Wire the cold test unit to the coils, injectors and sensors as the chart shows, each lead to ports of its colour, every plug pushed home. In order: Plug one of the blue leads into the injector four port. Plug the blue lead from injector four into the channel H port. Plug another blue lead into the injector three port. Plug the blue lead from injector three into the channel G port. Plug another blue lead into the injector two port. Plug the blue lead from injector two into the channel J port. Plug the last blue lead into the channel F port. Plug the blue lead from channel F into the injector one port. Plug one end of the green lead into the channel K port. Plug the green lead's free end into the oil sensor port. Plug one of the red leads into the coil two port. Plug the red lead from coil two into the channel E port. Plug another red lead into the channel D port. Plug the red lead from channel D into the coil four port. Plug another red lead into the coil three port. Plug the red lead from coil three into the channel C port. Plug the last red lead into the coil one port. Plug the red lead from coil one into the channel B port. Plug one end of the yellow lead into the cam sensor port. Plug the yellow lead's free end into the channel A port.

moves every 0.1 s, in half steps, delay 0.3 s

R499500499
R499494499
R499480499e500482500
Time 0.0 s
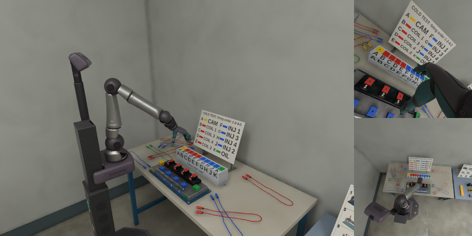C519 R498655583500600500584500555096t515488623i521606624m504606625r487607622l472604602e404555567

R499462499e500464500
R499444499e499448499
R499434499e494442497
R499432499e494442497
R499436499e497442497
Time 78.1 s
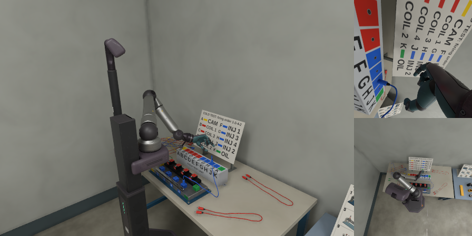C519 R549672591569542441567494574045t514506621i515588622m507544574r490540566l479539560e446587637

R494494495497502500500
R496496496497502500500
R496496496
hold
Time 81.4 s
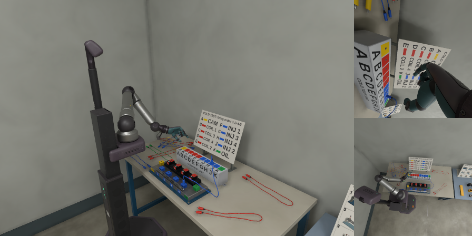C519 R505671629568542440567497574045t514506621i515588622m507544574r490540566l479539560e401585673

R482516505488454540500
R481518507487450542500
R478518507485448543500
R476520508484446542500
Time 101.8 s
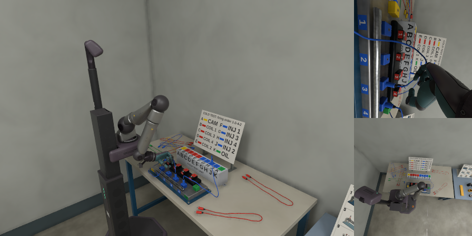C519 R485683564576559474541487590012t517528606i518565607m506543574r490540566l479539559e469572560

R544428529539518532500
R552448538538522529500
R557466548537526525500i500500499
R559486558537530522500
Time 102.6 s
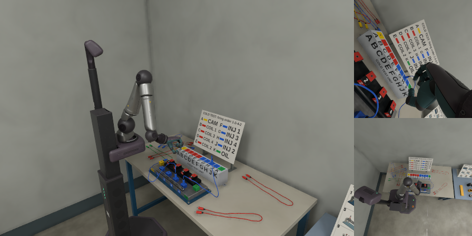C519 R500666576550587493565469569013t517527607i517566607m506543575r490540566l479539559e447547587

R541550595527544506500
R530556599526546501500
R520558601523548499500
R504556600520550499500
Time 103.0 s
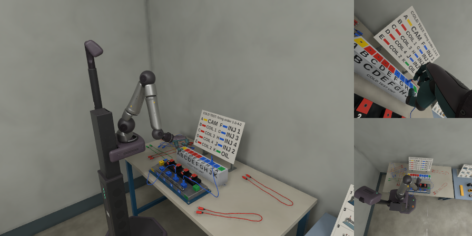C519 R508672590544590497580462547013t517527607i517566607m506543575r490540566l479539559e454550593

R490554598517550499500
R474548595514550499500
R461542591514550499500
R447534587516550501500
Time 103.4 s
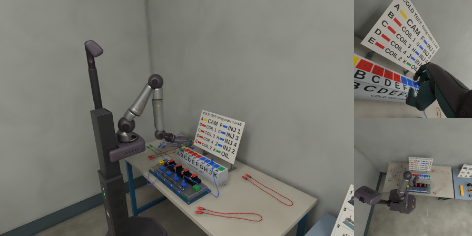C519 R511681607543590498589458519013t517527607i517566607m506543575r490540566l479539559e465558606

R434526580514548502500
R422520572516548503500
R412518566516546506500
R404516559519546506500
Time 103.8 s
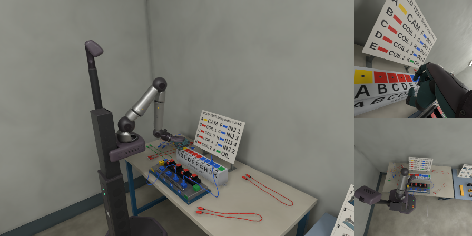C519 R504687622542590494590457491013t517527607i517566607m506543575r490540566l479539559e467565622

R399514550520546507500
R399516541523544507500
R401518533526544507500e495520536
R405526525529542507500
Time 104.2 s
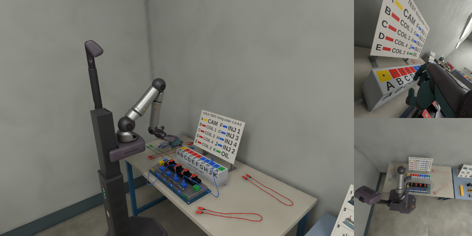C519 R490689632538592493586462465013t517527607i517566607m506543575r490540566l479539559e464568633

R413530519530542505500
R419540513531542504500
R424546510533542502500
R429554504533544502500
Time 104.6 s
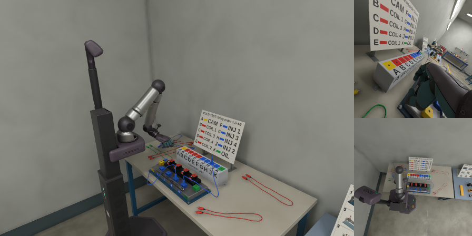C519 R474693637534594499575472441013t517527607i517566607m506543575r490540566l479539559e463572639

R436560502534544501500
R446566500533542500500
R456566501530538500500
R472562502524532500500
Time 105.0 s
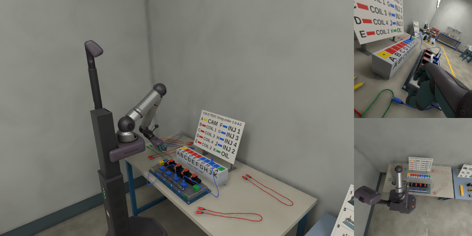C519 R463701639534594508559485421013t517527607i517566607m506543575r490540566l479539559e465581646

R485554502518524500500
R497540503
R503526503507508501500
R504514501
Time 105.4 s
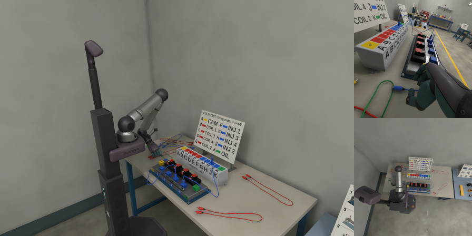C519 R457712640537592515543497410013t517527607i517566607m506543575r490540566l479539559e468591651

hold
hold
hold
hold
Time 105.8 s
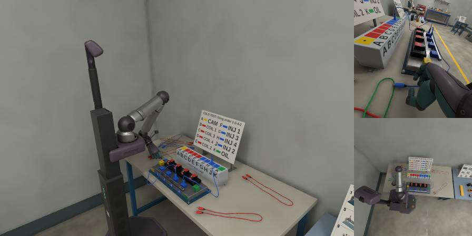C519 R458715641537591516539500408013t517527607i517566607m506543575r490540566l479539559e469594652

hold
hold
R501498496
hold
hold
R501500496
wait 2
